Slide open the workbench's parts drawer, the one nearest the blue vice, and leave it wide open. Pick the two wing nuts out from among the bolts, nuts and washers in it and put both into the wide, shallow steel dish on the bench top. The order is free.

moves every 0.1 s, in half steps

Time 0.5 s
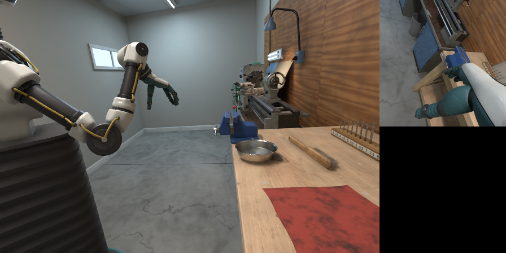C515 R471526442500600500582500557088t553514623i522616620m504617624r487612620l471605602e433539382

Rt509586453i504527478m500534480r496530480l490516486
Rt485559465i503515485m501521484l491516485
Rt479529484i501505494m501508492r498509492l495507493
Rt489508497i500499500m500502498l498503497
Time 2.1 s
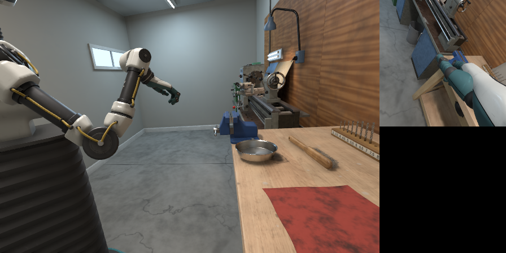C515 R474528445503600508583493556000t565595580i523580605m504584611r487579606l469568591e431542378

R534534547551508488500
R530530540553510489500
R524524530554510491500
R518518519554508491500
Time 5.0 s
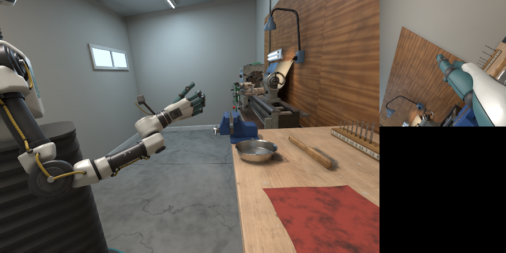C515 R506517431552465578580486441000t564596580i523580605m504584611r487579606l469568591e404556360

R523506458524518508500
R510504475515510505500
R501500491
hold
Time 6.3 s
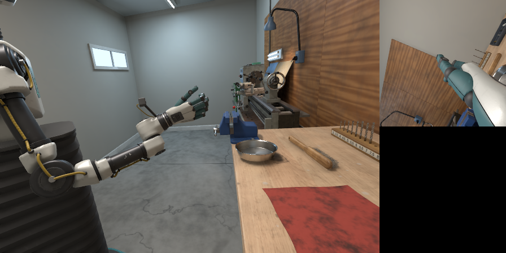C515 R508518426558460571576494435000t564596580i523580605m504584611r487579606l469568591e403557361

hold
R499504503
R499512503e502514499
R498520501e502526499
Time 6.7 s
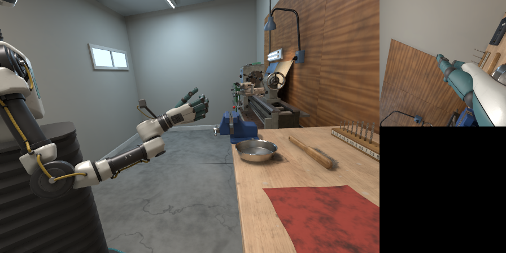C515 R508520426558460571576494435000t564596580i523580605m504584611r487579606l469568591e403558361

R498530501e502538499
R498534501e504542499
R498542501e504546499
R498548501e501546497
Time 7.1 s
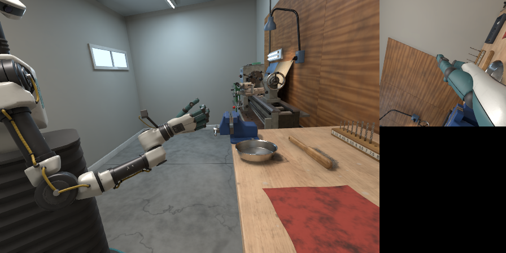C515 R508530426558460571576494435000t564596580i523580605m504584611r487579606l469568591e403567361

R499548503e501544497
R499546503e501544497
R498542501e501544497
R498538501e503544497
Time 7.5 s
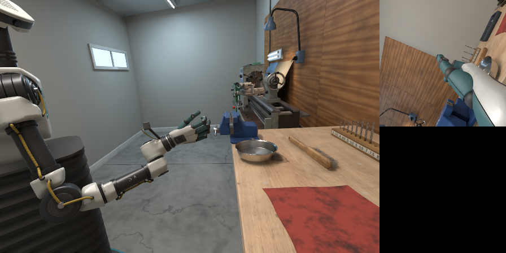C515 R508541426558460571576494435000t564596580i523580605m504584611r487579606l469568591e404576361

R498540501e501544497
R498538501498500501500e501544497
R498538501e501544497
R496536501e503544497
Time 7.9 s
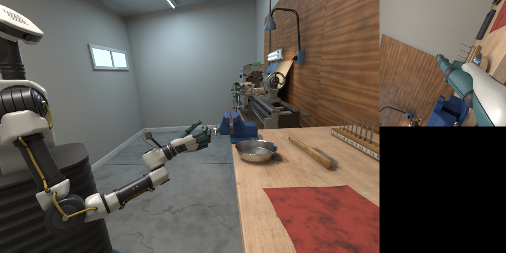C515 R508550426558461572576494435000t564596580i523580605m504584611r487579606l469568591e404586360

R496540501e503544497
R498540501e503544497
R498540501e503544497
R497538499e503544497
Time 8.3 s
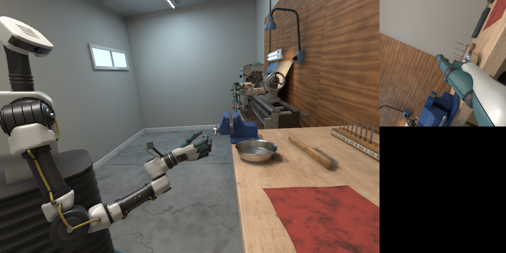C515 R508559426558461572576494435000t564596580i523580605m504584611r487579606l469568591e405596360

R497536499e503544497
R496540501e503544497
R496540501500500500500e503546497
R498538501e505546496
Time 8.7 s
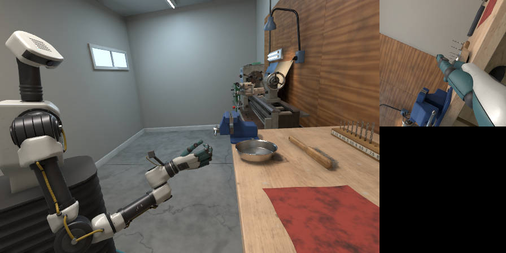C515 R508568426558461572576494435000t564596580i523580605m504584611r487579606l469568591e405605359

R498540501e505548496
R498540501e505548496
R497538499e505546496
R497538499e505546496
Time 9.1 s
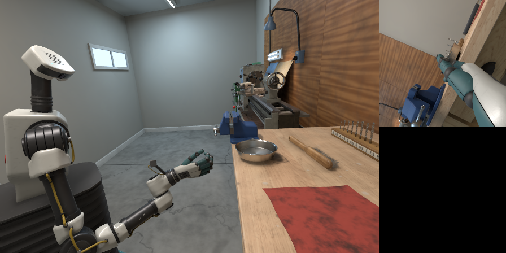C515 R508578426558461572576494435000t564596580i523580605m504584611r487579606l469568591e406616359

R496538501e507548495
R496540501e507548495
R498538501e507548495
R497536499e507546495
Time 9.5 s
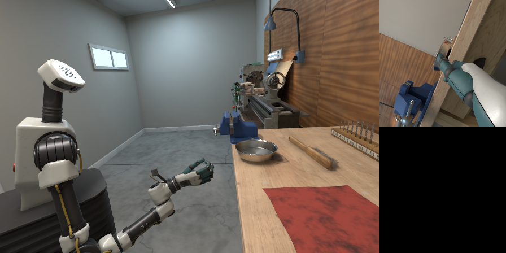C515 R508587426558461572576494435000t564596580i523580605m504584611r487579606l469568591e407626358

R496534500e509546495
R498532501e509548497
R498526501e512548498
R496520500501500497500e512544498
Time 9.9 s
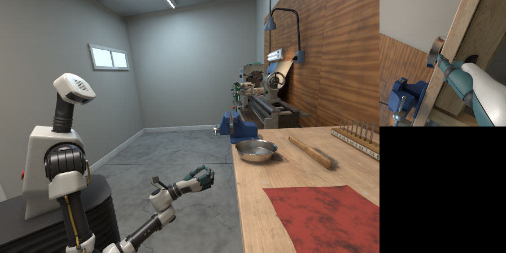C515 R508594426558461572576494435000t564596580i523580605m504584611r487579606l469568591e409636357

R496510500e508528499
Re506512500
R496494500
hold
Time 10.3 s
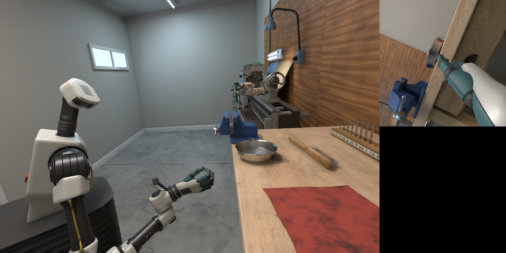C515 R508594426558460572576494435000t564596580i523580605m504584611r487579606l469568591e410640356

R498500501
hold
hold
R512510491508506505500
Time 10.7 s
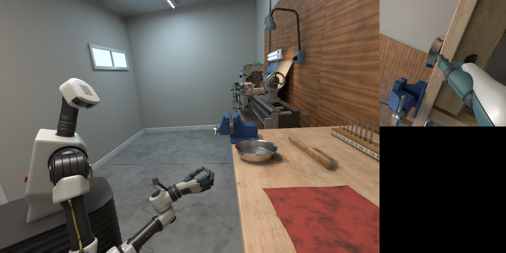C515 R508595426558460571576494435000t564596580i523580605m504584611r487579606l469568591e410640356

R527522481519512510500
R541532468532518516500
R551536458539522520500
R549532459544522520500
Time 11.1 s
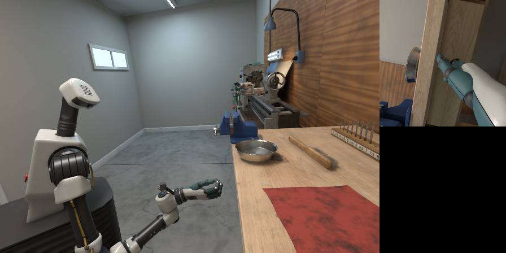C515 R518602417572453552566520427000t564596580i523580605m504584611r487579606l469568591e411643364

R543528465545522518500
R535524472547522517500
R528520477549522516500
R525516482549522516500
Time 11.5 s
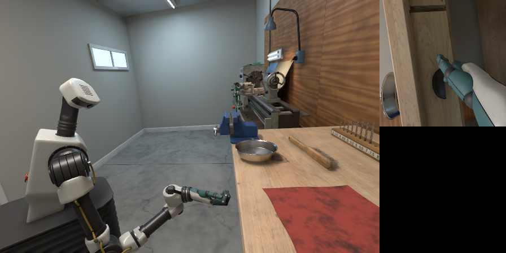C515 R526607410583449522550552431000t564596580i523580605m504584611r487579606l469568591e414645377

R523514487546522515500
R523510492546522515500
R522506496546522515500
R525502497547522517500
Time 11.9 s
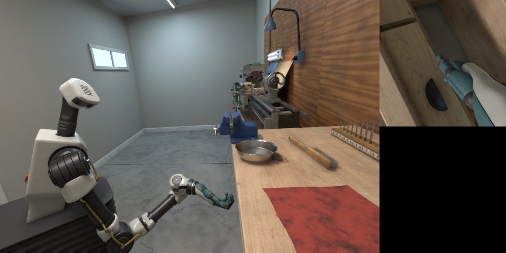C515 R532610407589456491533578447000t564596580i523580605m504584611r487579606l469568591e420644391

R526498497546524515500
R526494497542522515500
R526490497536520512500
R526486497529516510500
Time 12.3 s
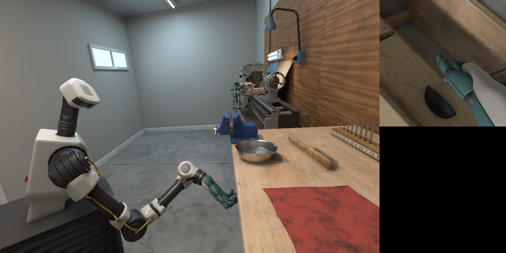C515 R538609405589471466518593469000t564596580i523580605m504584611r487579606l469568591e431638402

R525484497522514509500
R520486497517512506500
R516488496512508504500
R508490497507504502500
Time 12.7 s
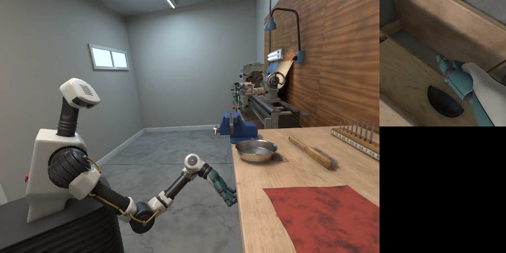C515 R543608404588479457512597478000t564596580i523580605m504584611r487579606l469568591e439633405

hold
R498496501
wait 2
R502496499
R508494499
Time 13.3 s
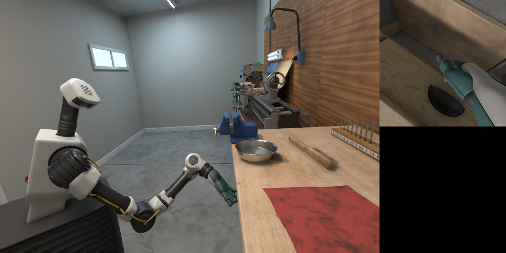C515 R543608404588480456512597479000t564596580i523580605m504584611r487579606l469568591e440632405

R510494498
R508496499
R508498499
R509498501
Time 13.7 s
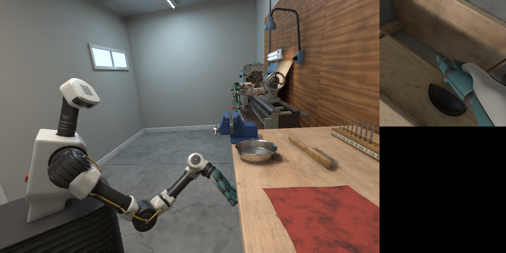C515 R546608404587479456512597479000t564596580i523580605m504584611r487579606l469568591e441631405

R509500501
R509500501
R509498501
R509498501
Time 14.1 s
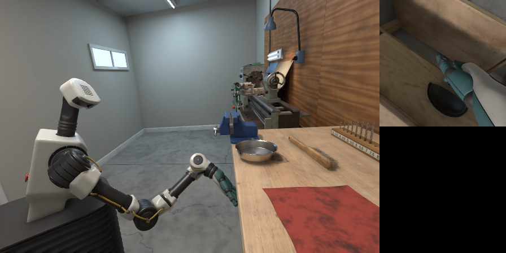C515 R548608404588479456512597479000t564596580i523580605m504584611r487579606l469568591e443630405

R508500499
R508500499
R498496501
Rm500502501
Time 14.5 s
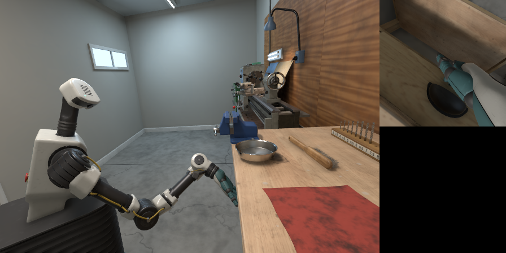C515 R549609404588480456512597479000t564596580i523580605m505583611r487578606l469568591e444630405

hold
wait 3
R497494499
R497484499
R497472499m500501501
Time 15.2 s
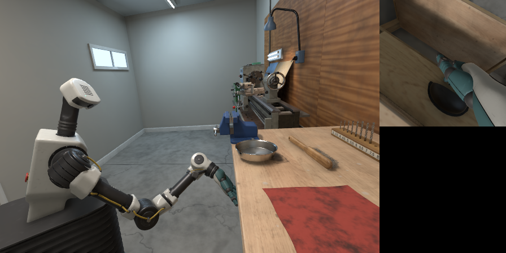C515 R549607404588480456512597479000t564596580i523580605m505585611r487578606l469568591e444630405

R498466501
R498468501
R498474501
R498480501
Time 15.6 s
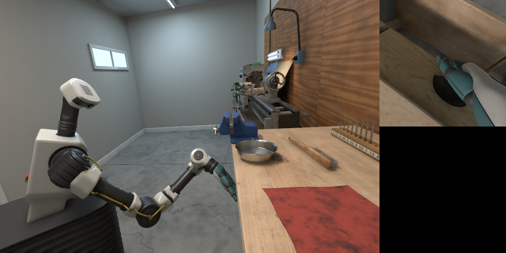C515 R549602404588480456512597479000t564596580i523582605m505585611r487578606l469569591e445628406

Rm500499500l499500500
hold
Ri500497499
R497492499
Ri501496499m500498501
R492492501
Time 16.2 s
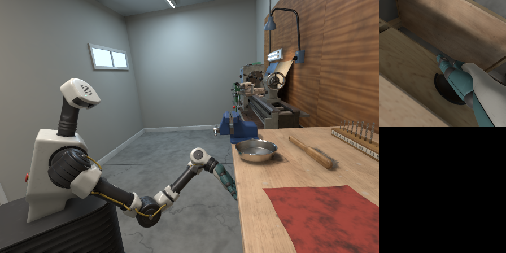C515 R549602404588479456512597479000t564596580i523582605m505585611r487578606l468569591e446628407

R486490503i501496498
R474490505501500502500i500495498
R460492506l500499500
R444492510501502504500i501494497m500501499
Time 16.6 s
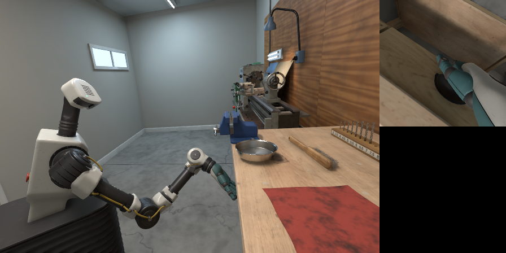C515 R545601404588479457513597479000t564596580i522583606m505583612r487578606l468569591e444629407

R432492512502502506500i501493497
R420492515503500508500
R414492515503500509500i501492497
R412492515l500498500
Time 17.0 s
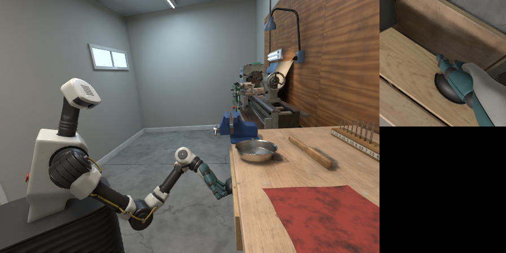C515 R531601407588482457510598481000t564596580i523583605m505584611r487578606l468569591e435634411

R414492515503502508500i501492497
R422492514503502508500i501492497
R429492511503502508500i501492496
R444494510i500491496
